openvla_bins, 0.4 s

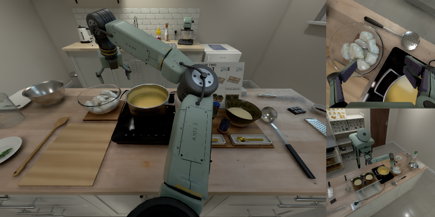R -236 -146 591, -16 52 84, 88 -31 37, 112. Base. Head 0 40. Camera 458, 0 -77 -64

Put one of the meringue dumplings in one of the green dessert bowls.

128 128 128 128 128 128 237 139 159 128 128 128
